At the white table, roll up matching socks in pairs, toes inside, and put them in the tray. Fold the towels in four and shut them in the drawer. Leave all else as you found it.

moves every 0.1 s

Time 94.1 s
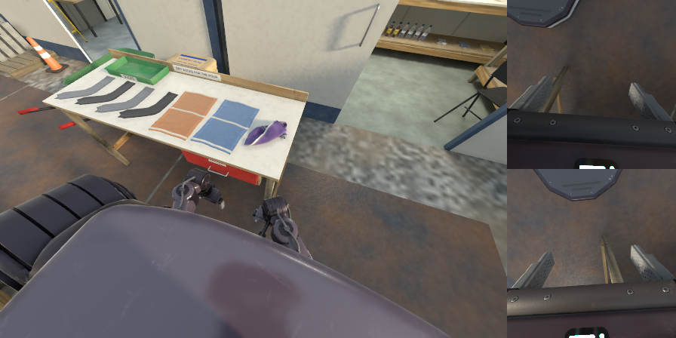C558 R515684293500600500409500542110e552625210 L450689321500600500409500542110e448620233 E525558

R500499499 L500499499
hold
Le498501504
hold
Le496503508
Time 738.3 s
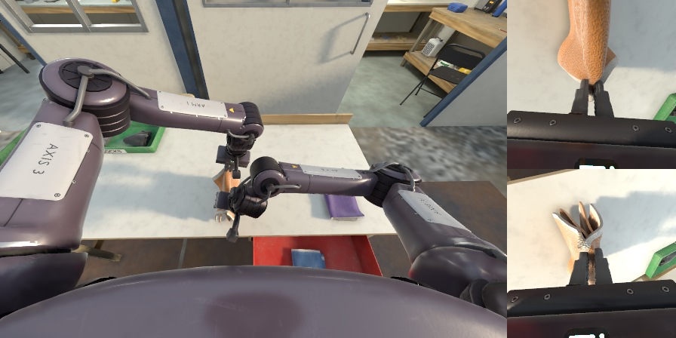C555 R474640310459585533410457499008e577586296 L473640347470594517405470499007e436539308 E500554

hold
hold
R501499498
hold
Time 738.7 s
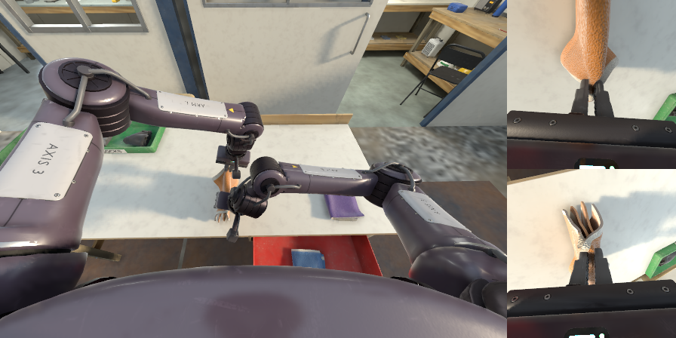C555 R474640309459585534410457499008e577586296 L473640347470594517405470499007e436539308 E500554

hold
hold
hold
hold
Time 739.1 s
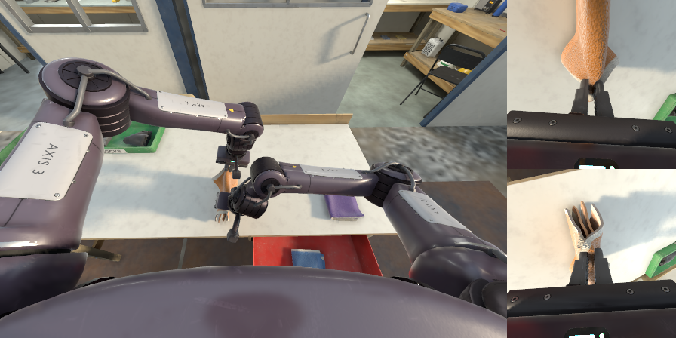C555 R474640309459585534410457499008e577586296 L473640347470594517405470499007e436539308 E500554

hold
hold
hold
hold
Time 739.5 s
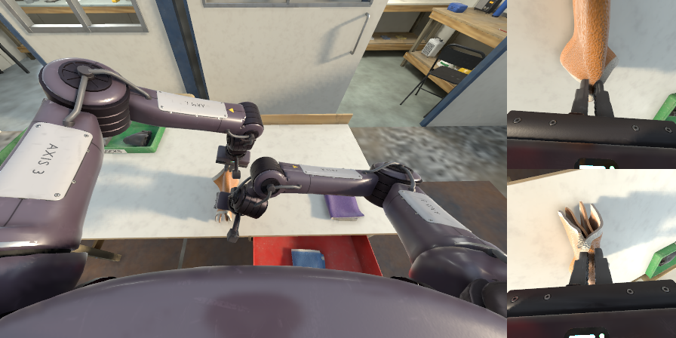C555 R474640309459585534410457499008e577586296 L473640347470594517405470499007e436539308 E500554

hold
hold
hold
hold
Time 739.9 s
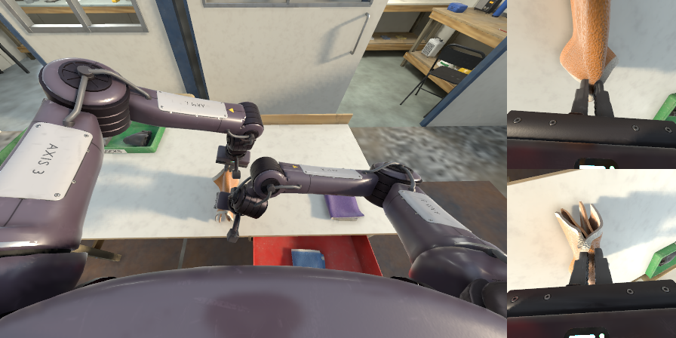C555 R474640309459585534410457499008e577586296 L473640347470594517405470499007e436539308 E500554

hold
hold
hold
hold
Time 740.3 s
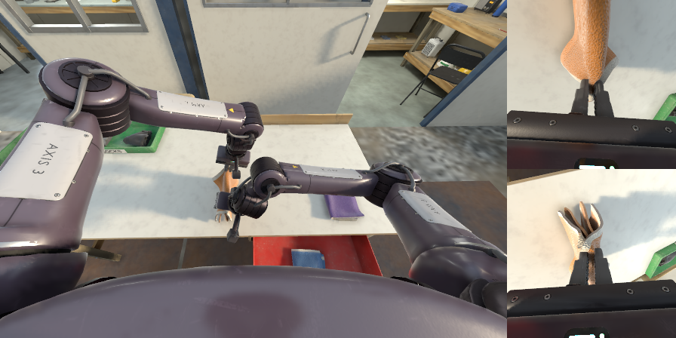C555 R474640309459585534410457499008e577586296 L473640347470594517405470499007e436539308 E500554

hold
hold
hold
hold
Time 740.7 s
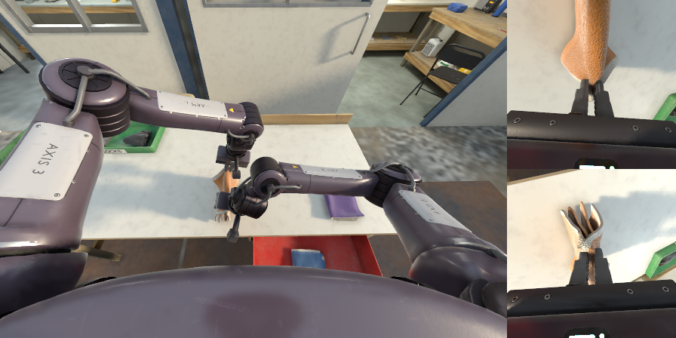C555 R474640309459585534410457499008e577586296 L473640347470594517405470499007e436539308 E500554

B499499500
B493494500
R500499499 B484487500
B475479501
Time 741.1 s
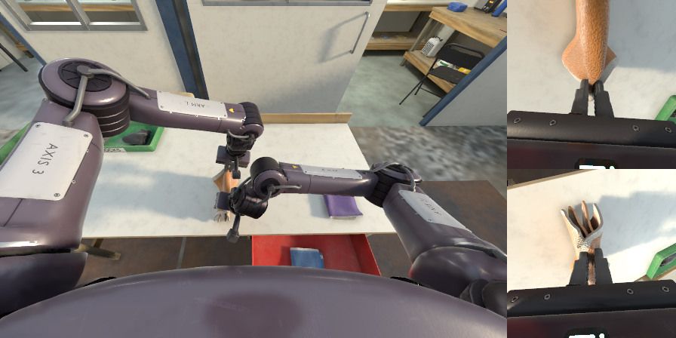C555 R474640309459585533410457499008e578586294 L473640346471594516405470499007e437539306 E500554

B467471501
B460465500
B455462500
B453460501
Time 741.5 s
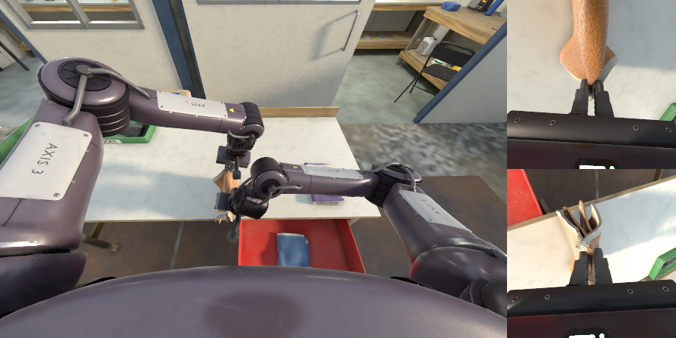C555 R474639309459585534410457499008e577586296 L473639346470594517405470499007e436539308 E500554

B452459501
B452460501
B455462500
B460465500
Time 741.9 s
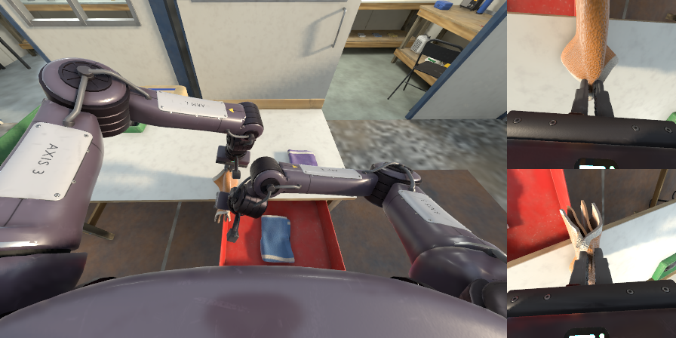C555 R474639310459585534410456499008e576586297 L473640347470594517405470499007e435539309 E500554

B465470500
B472476501
B481484501
B490492500
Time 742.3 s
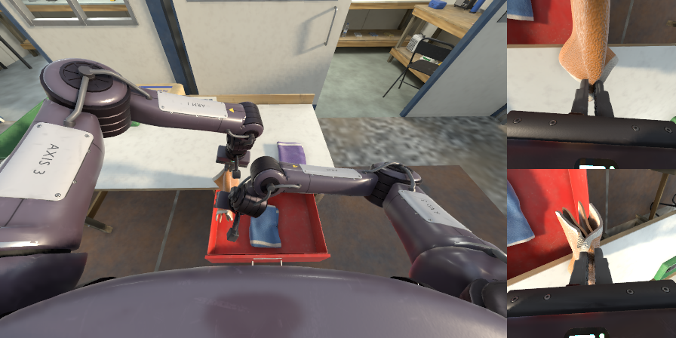C555 R473639310458584534410456499008e575586298 L472639348470594517405470499007e434539310 E500554

hold
hold
hold
hold
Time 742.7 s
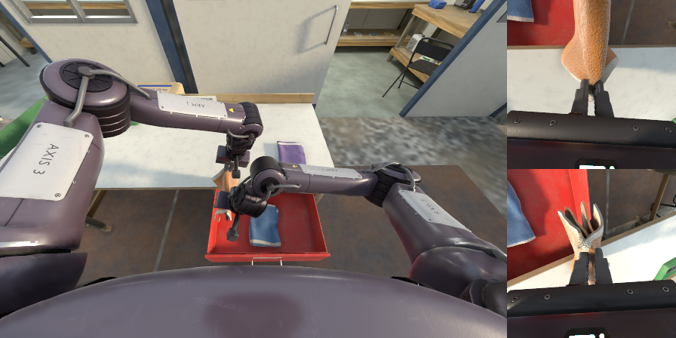C555 R474640310459585533410457499008e577586296 L473640347470594516405470499007e436539308 E500554

hold
hold
hold
hold
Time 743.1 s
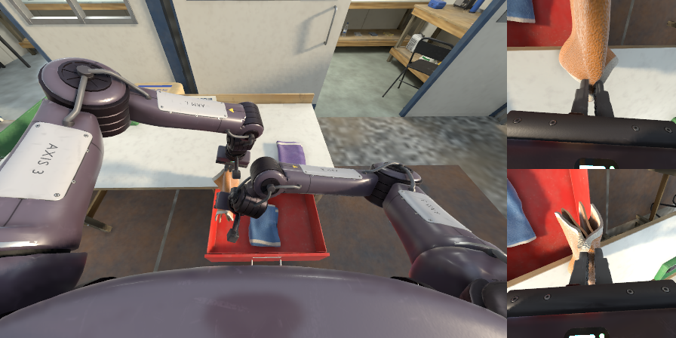C555 R474639310459585534410457499008e577586297 L473639347470594517405470499007e435539308 E500554

hold
hold
hold
hold
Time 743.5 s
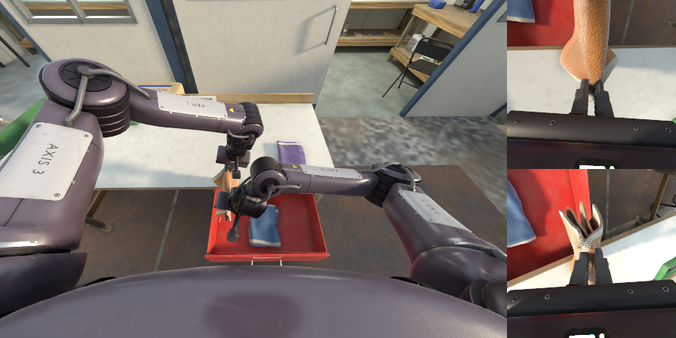C555 R474640309459585533410457499008e577586296 L473640347470594517405470499007e436539308 E500554

hold
hold
hold
hold
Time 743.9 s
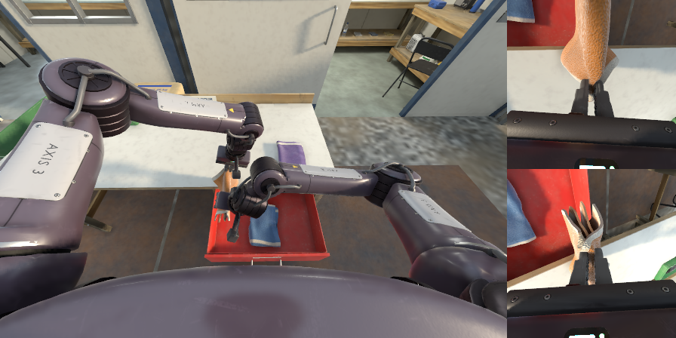C555 R474640309459585534410457499008e577586296 L473640347470594517405470499007e436539308 E500554

hold
hold
R500499498
R500499496 L500499496
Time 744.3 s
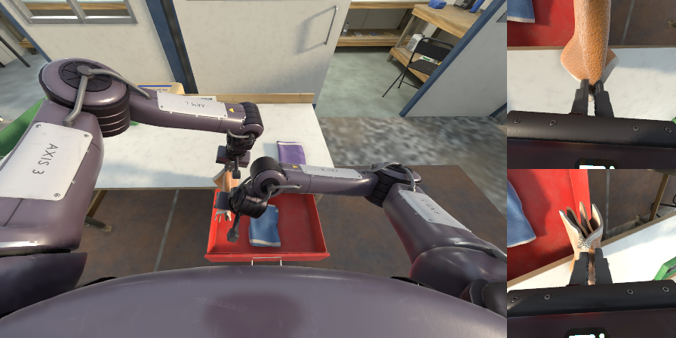C555 R474640309459585534410457499008e577586296 L473640347470594517405470499007e436539308 E500554

R499500493 L500500493
R499501489 L500500489
R499501485500501500500 L500500485500501500500
R499501481e495520489 L500501481
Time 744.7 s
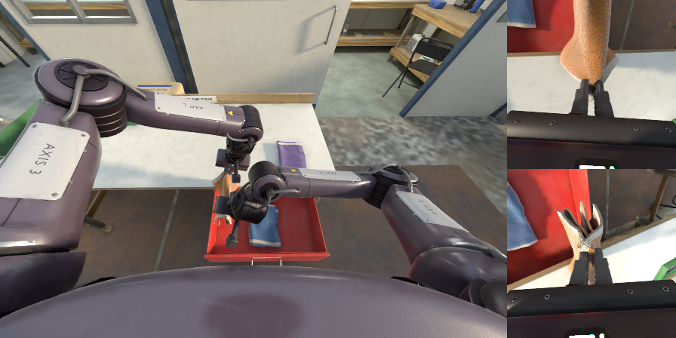C555 R473640305459585534410456500008e576587296 L473640343470594517405470500007e434539308 E500554

R498501478500501500500e494533480 L500501478
R499501480e493532478 L500501480500501501500
R499501484e494526481 L500501483e496508501
R499501488500501500500e495518486 L501501488e493514501
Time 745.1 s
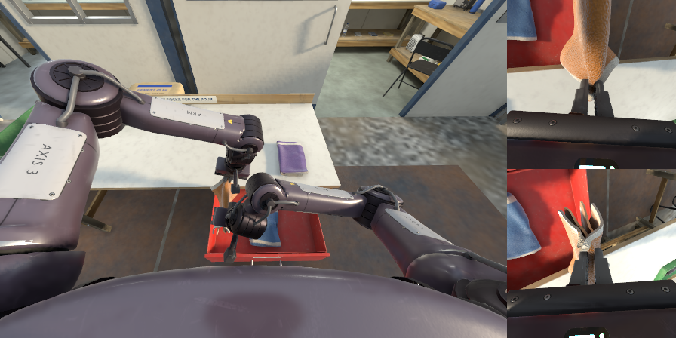C555 R473641298459585534410456500008e573600287 L473641335470594517405469501007e432540308 E500554

R499500492e497512491 L500500492e493514501
Le495509500
hold
hold
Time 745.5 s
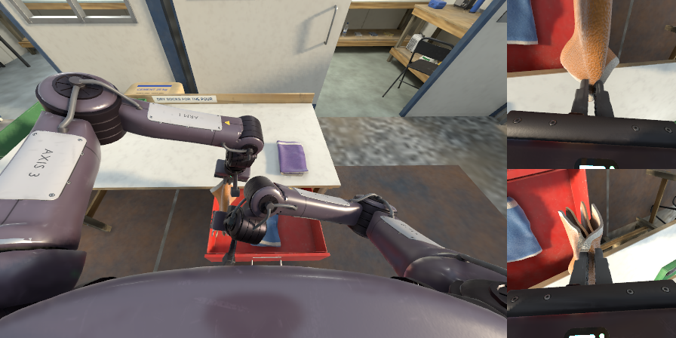C555 R473640296459585534410456501008e571604284 L473640333470594517405469501007e431543308 E500554

hold
hold
hold
L502500499
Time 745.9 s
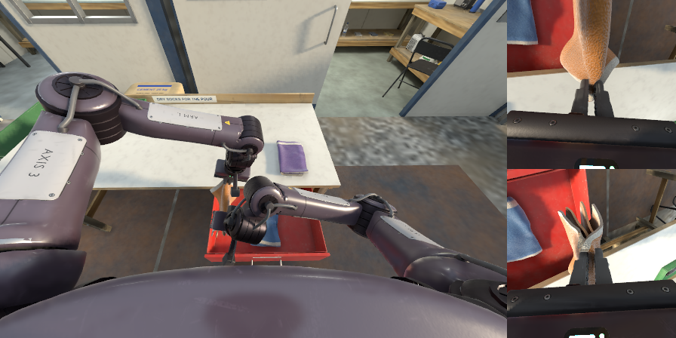C555 R473640296459585534410456501008e571604285 L473640333470594517405469501007e431543308 E500554

hold
hold
hold
hold
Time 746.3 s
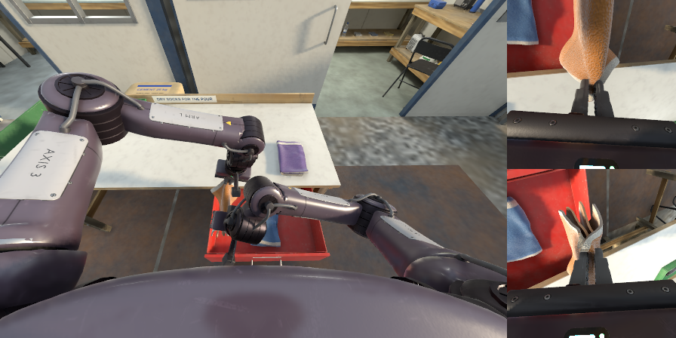C555 R473640296459585534410456501008e571604285 L474641333470594517405469501007e431544308 E500554

B500498500
B500491500
B499479499
B498466498
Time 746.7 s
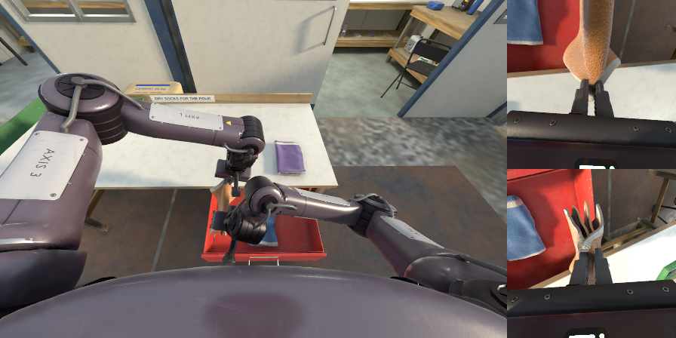C555 R474641296460585534410457501008e572604284 L475641333470594517405470501007e432544308 E500554

R506499498 B498455498
B498448498
B498444498
B498444498
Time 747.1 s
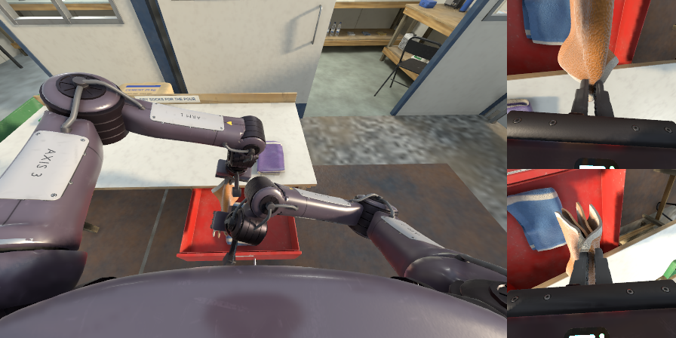C555 R473641296459585534410456501008e567604285 L474641333469594517405469501007e428544309 E500554

B498447498
B498454498
B498463499
B499474499
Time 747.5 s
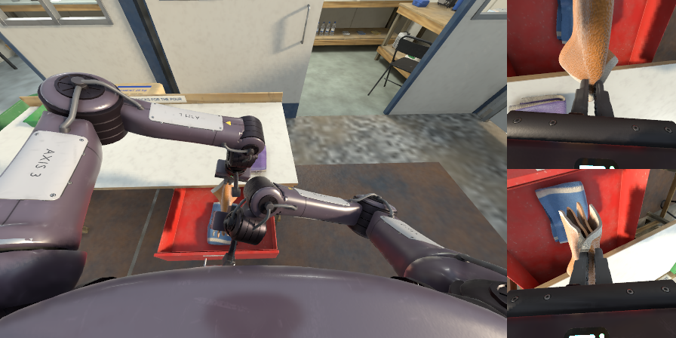C555 R472640296459584534410456501008e568604285 L473640333469594517405469501007e428544308 E500554

B500487499
hold
hold
hold
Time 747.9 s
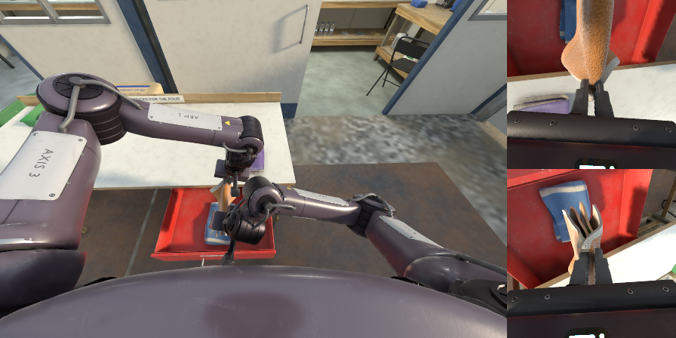C555 R473641296459585534410457501008e571604284 L473641333470594517405469500007e431544308 E500554

hold
hold
hold
hold
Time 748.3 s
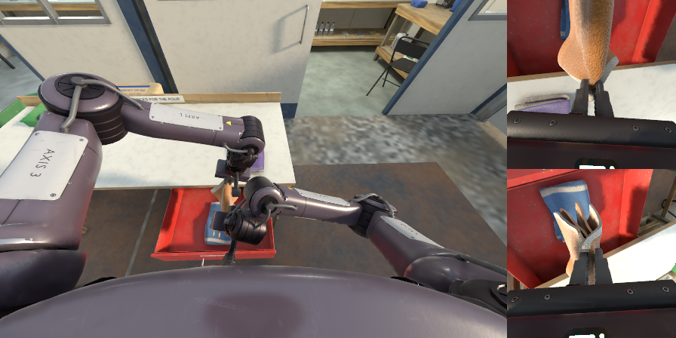C555 R473641296459585534410456501008e570604285 L473641333469594517405469501007e431544308 E500554

hold
hold
hold
hold
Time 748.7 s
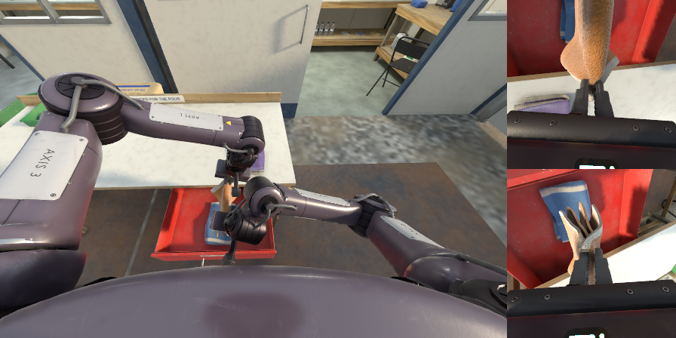C555 R473641296459585534410456501008e571604284 L474641333470594517405469501007e431544308 E500554

hold
hold
hold
hold
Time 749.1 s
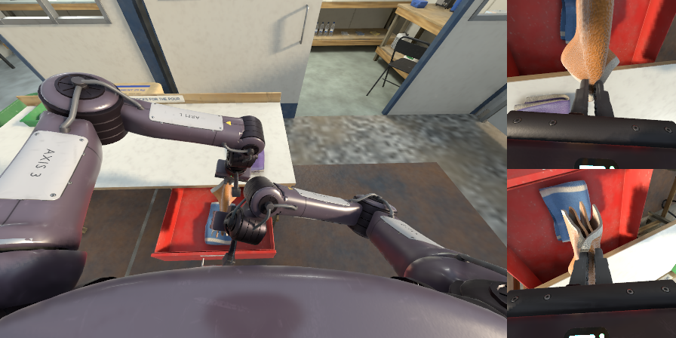C555 R473641296459585534410456501008e571604284 L474641333470594517405469501007e431544308 E500554

hold
hold
hold
hold
